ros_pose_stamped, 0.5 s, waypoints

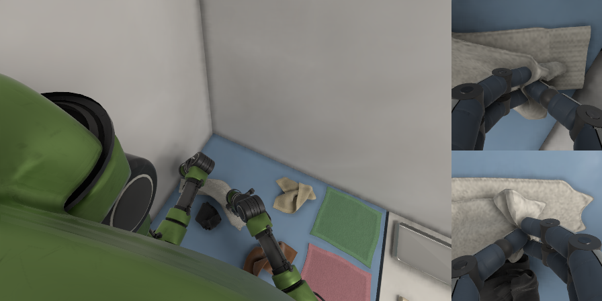R 303 104 872, 0 0 -100, -42 -91 0, 0, tips 0 -8 145, 12 3 147, -12 3 145. L 324 341 854, 0 0 -100, -26 97 0, 0, tips 0 7 145, 12 -4 146, -12 -4 146. Base. Head 29 60. Camera 91 33 1757, 44 24 -86, 48 -88 0
right_pose: {position: {x: 0.3032, y: 0.1036, z: 0.8716}, orientation: {x: -0.976, y: 0.216, z: -0.001, w: 0.001}}
right_gripper: {position: 0.0000}
right_thumb: {thumb_x: 0.0000, thumb_y: -0.0082, thumb_z: 0.1451}
right_index: {index_x: 0.0115, index_y: 0.0033, index_z: 0.1465}
right_middle: {middle_x: -0.0115, middle_y: 0.0027, middle_z: 0.1453}
left_pose: {position: {x: 0.3236, y: 0.3414, z: 0.8545}, orientation: {x: -0.131, y: 0.991, z: 0.000, w: 0.002}}
left_gripper: {position: 0.0000}
left_thumb: {thumb_x: 0.0000, thumb_y: 0.0073, thumb_z: 0.1446}
left_index: {index_x: 0.0115, index_y: -0.0043, index_z: 0.1462}
left_middle: {middle_x: -0.0115, middle_y: -0.0044, middle_z: 0.1459}
base: {forward: 0.0000, left: 0.0000, turn_left: 0.000}
head: {pan: 0.501, tilt: 1.043}

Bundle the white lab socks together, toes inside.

right_pose: {position: {x: 0.2840, y: 0.0810, z: 0.8433}, orientation: {x: -0.976, y: 0.216, z: -0.001, w: 0.001}}
right_gripper: {position: 0.0002}
right_thumb: {thumb_x: 0.0000, thumb_y: 0.0231, thumb_z: 0.1248}
right_index: {index_x: 0.0115, index_y: -0.0213, index_z: 0.1321}
right_middle: {middle_x: -0.0115, middle_y: -0.0191, middle_z: 0.1328}
left_pose: {position: {x: 0.3122, y: 0.3235, z: 0.8285}, orientation: {x: -0.131, y: 0.991, z: -0.001, w: 0.002}}
left_thumb: {thumb_x: 0.0000, thumb_y: -0.0219, thumb_z: 0.1247}
left_index: {index_x: 0.0115, index_y: 0.0191, index_z: 0.1324}
left_middle: {middle_x: -0.0115, middle_y: 0.0189, middle_z: 0.1326}
base: {forward: -0.0001, left: 0.0000, turn_left: 0.000}
